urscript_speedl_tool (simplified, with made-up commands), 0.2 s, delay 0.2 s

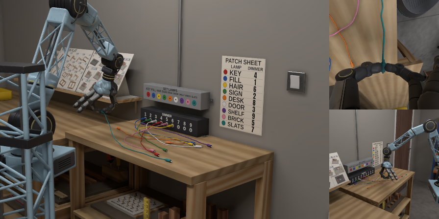R -316 443 2223, -23 96 13, -86 -14 -50, 4, tips 0 -16 156, 30 126 155, 0 10 160, -30 127 155. Base. Camera 573, 0 19 98, 100 -1 0

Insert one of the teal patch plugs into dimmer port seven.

speedl(in_tool([0.006, -0.247, -0.098, -0.09, -0.23, 1.08]), a=5)
rq_move(255)
set_thumb([0.000, 0.000, 0.000])
set_index([0.000, 0.000, 0.000])
set_middle([0.000, 0.000, 0.000])
set_ring([0.000, 0.000, 0.000])
set_base([0.000, 0.000, 0.00])
